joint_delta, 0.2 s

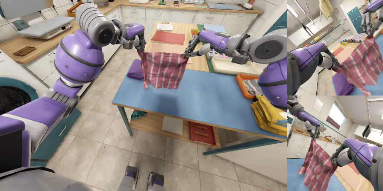R joints 66 48 -36 112 74 -47 6, 535 -84 281, 30 47 -83, 64 55 54, 0, tips 15 43 124, 23 50 126, 4 50 125, -13 47 122. L joints 60 32 -24 124 34 -81 25, 537 116 281, 41 -15 -90, -84 31 -44, 0, tips 12 -44 125, 22 -48 125, 1 -51 127, -13 -47 122. Torso joints 496. Base. Camera 121 15 501, 58 13 -80, 21 -98 0

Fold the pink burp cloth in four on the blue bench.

R497512512490500505505500t503525488i496483492m501492496r500501500 L526478483474493494499501t505471487i497516492m503512494
